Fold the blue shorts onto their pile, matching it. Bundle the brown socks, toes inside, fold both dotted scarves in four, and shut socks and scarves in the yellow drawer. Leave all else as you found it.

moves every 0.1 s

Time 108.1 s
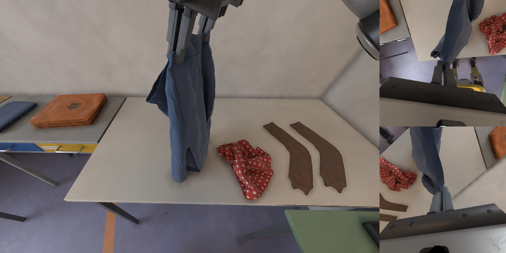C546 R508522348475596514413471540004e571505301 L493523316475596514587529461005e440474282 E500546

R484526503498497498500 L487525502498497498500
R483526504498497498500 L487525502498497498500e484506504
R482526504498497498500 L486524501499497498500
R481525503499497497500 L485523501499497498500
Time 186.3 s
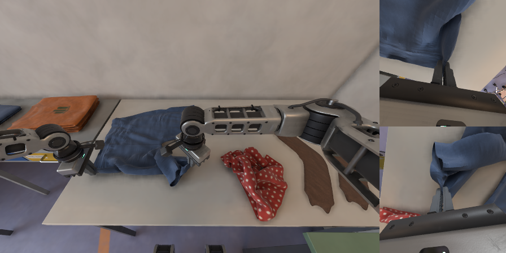C546 R503613310500600500434500575004e575550302 L406626307500600500515500401005e375533255 E500546

Re498491498 L500499500e502487507
R500499500e499494498 Le502491505
Re499497499
hold
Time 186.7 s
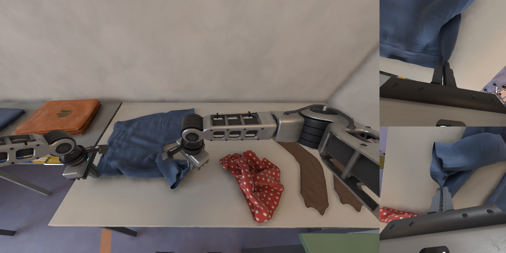C546 R503618310500600500434500575004e574553301 L406631307500600500514500401005e376534257 E500546

hold
hold
hold
hold
R500495499500503500500
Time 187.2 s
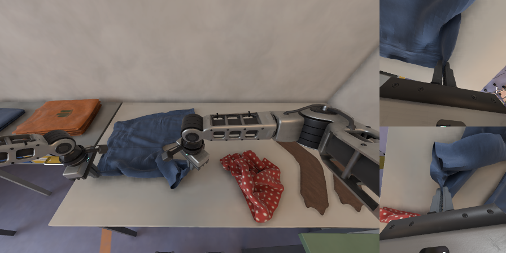C546 R503618310500600500434500575004e574553301 L406631307500600500514500401005e376534257 E500546

R499490498500506500500 L500499499
R498485497500510499500
R498480496500513499500 L499499499
R497477495500516500500 L499499499
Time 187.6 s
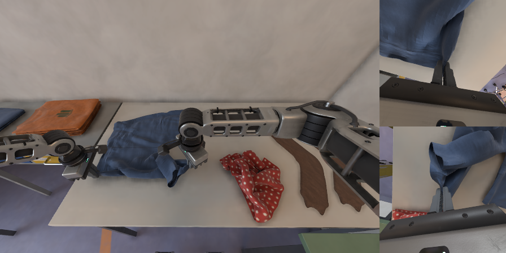C546 R502611309500600500447500585004e574551301 L406631307500600500515500401005e375534257 E500546

R498476495500517500500 L499498499
R498478494500518500500 L499498499
R498480494500518500500 L499499499
R498483494500517500500 L499500498
